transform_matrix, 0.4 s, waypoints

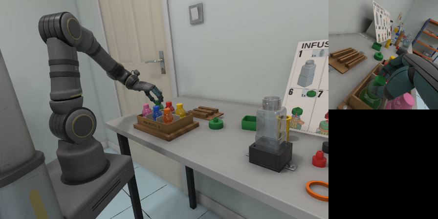R 405 -107 95, 31 -32 -89, -36 -91 20, 25, tips 12 21 104, 18 59 105, 3 58 105. Base. Camera -347 -499 314, 86 42 -29, 40 -91 -13
matrix: 0.881 -0.357 0.311 0.405 -0.256 -0.911 -0.323 -0.107 0.398 0.205 -0.894 0.095; gripper: 0.025; thumb: 0.012 0.021 0.104; index: 0.018 0.059 0.105; middle: 0.003 0.058 0.105
base: 0.000 0.000 0.000

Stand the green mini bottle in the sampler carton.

matrix: 0.878 -0.359 0.317 0.399 -0.255 -0.911 -0.325 -0.105 0.405 0.204 -0.891 0.145; gripper: 0.062; thumb: 0.013 0.001 0.105; index: 0.018 0.076 0.105; middle: 0.003 0.076 0.105
